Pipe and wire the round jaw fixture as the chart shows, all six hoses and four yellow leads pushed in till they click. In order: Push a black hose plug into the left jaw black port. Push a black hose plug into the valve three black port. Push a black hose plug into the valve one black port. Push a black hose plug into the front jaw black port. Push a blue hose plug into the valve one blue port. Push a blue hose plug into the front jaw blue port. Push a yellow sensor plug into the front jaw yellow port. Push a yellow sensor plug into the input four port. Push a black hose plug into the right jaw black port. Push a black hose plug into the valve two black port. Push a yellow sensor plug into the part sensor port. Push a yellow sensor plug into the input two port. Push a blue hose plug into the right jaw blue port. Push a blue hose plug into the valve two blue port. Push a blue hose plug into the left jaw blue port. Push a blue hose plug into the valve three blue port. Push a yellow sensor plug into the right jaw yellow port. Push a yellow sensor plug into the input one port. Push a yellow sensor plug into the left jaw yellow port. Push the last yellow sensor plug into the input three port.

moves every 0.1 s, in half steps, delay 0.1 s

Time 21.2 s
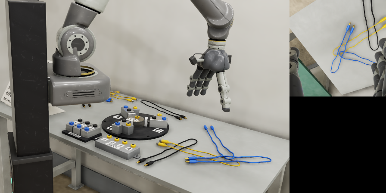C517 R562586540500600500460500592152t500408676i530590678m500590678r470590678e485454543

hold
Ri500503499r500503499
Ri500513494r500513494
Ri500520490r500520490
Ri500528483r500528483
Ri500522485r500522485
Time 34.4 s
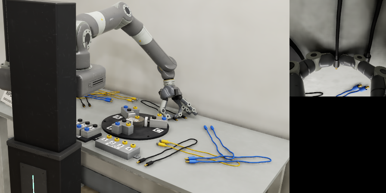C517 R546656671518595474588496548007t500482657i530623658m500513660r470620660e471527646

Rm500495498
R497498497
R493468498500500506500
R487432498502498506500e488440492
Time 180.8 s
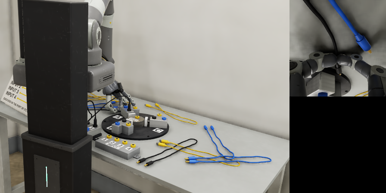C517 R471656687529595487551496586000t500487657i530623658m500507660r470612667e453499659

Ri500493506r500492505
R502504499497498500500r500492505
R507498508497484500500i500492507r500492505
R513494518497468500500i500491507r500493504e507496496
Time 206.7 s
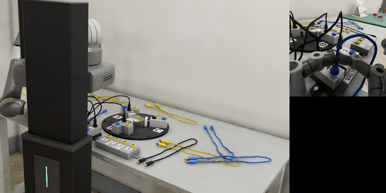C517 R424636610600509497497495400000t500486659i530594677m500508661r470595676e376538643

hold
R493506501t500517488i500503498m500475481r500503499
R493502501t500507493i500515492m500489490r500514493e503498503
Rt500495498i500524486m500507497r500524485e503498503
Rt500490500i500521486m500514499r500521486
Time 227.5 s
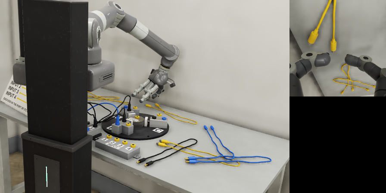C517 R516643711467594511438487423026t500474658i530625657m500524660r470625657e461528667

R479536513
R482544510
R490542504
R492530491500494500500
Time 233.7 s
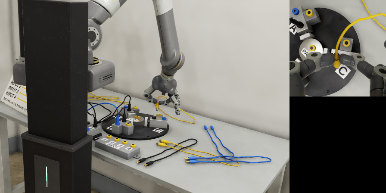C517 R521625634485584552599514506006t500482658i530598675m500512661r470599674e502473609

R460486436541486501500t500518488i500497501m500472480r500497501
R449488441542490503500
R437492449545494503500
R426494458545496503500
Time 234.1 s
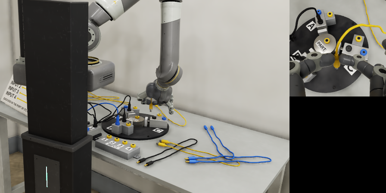C517 R510621622480564575598510518006t500482658i530595676m500512661r470595676e518480588

R420502463546496505500r500499501
R416514465546496505500
R424528468544496504500
R446544478531496505500
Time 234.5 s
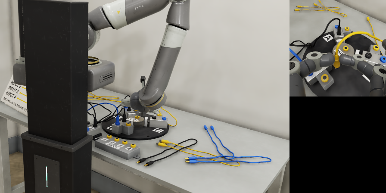C517 R493623615478535591597504522006t500482658i530595676m500512661r470595676e532503561

R467548489517496504500
R483530496507498502500
Ri500499501m500473481
Rt500516489m500475483r500499500
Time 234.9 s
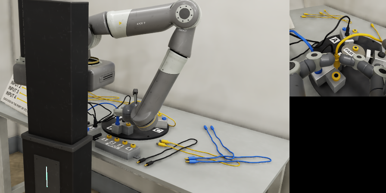C517 R489630613477527593597503523006t500482658i530595676m500512661r470595676e535517553

Rt500513492i500497502m500480488r500497501
R500502497498498501500t500509494i500495502m500485491r500496501
R502508490494498502500t500509495i500498501m500484491r500499501
R505510485490498504500r500501500
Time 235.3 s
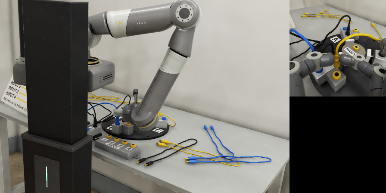C517 R489630612476529592597505524007t500482658i530591678m500512661r470591677e535516554

R505508488i500502499r500502499
R502508493t500511494i500502499m500483489r500502499
R499510498t500509495m500485491r500501499
R498510504
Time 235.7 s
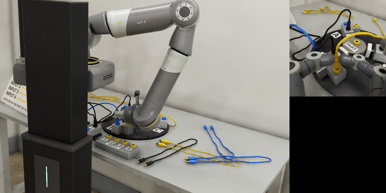C517 R489632610475532591597507524006t500482658i530593677m500512661r470594677e536516555

R498508507
R500508503r500501500
R500510497
R500512497t500510494m500484490
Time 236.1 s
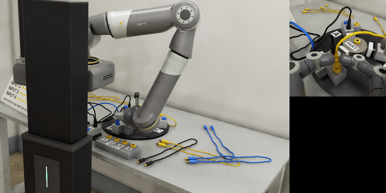C517 R489634611475531591597507525006t500482658i530594677m500512661r470595676e536519555

R500514497t500511494m500483490
R500514497t500512493i500501499m500480488
R499514498t500514492m500477485
R500516500t500516491m500475483
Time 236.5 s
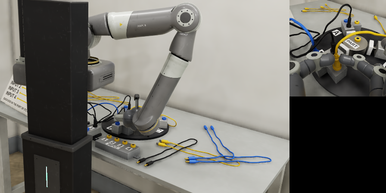C517 R489636611475531592597507524007t500482658i530594676m500512661r470595676e537521555

Rt500517489m500472480
Rt500518488m500471479
hold
hold
R500510497
hold
R500512497
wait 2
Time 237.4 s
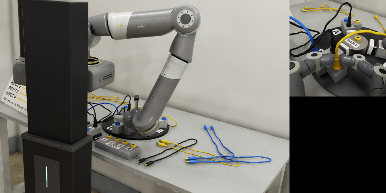C517 R489637611475531592597507524007t500482658i530594676m500512661r470595676e537521555

R500508497t500510495m500484491
R500504497t500500499m500499500
Rt500498500m500501500
Rt500497500m500503500
R498500501t500496500m500504500
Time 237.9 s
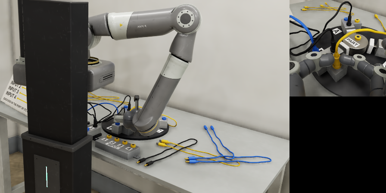C517 R489637610475532591597507524009t500481658i530594676m500513661r470595676e537521555

R500498503t500492500i500509496m500510499r500509496
Rt500496500i500516492m500508499r500517491
Ri500521488m500505499r500517490
Ri500519488r500516490
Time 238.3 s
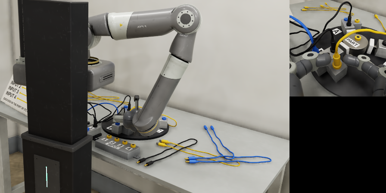C517 R489637611475532591597507524023t500476658i530609669m500522661r470609669e537521555

R500500494i500514489r500514490
R506496473i500509493r500511491e499492496
R513488451r500507494e494484484
R515474442500496500500i500503498e487468476
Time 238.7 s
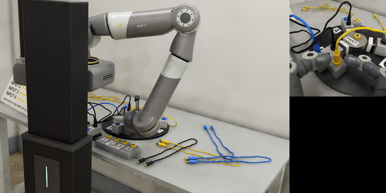C517 R491636605475532591597507524023t500476658i530624658m500522660r470622659e536519553

R516458446500490500500r500502498
R517442461500472497500
R519434476500454494500
R519440489502444493500
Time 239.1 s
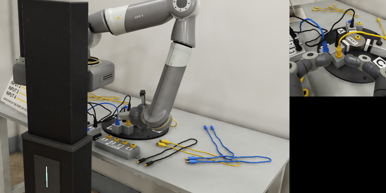C517 R494624596459533585590504543023t500476658i530624657m500522660r470624657e532504557

R516452497503440492500
R515460502503440492500e487462570
R514466507505442493500e488470571
R516470512503442492500
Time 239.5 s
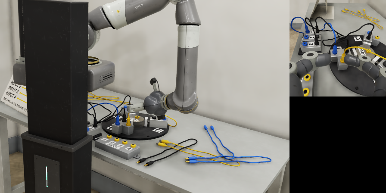C517 R497614595429536560564498577023t500476658i530624657m500522660r470624657e528494572

R519472515505442490500
R523476523505442488500
R525482531507444486500
R529486539508446482500
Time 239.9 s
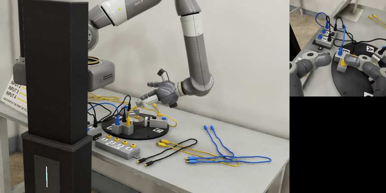C517 R502609598413543526525490596023t500476658i530624657m500522660r470624657e524488585

R534490545510448478500
R540498555513450475500
R545504567517452474500
R547510578520454472500
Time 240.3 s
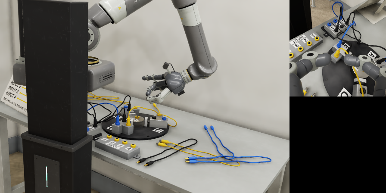C517 R511609610418557498484480596023t500476658i530624657m500522660r470624657e518484597

R548514588521458469500e471488552
R542518596522460467500e469490553
R533522604524460466500
R525524611524460466500
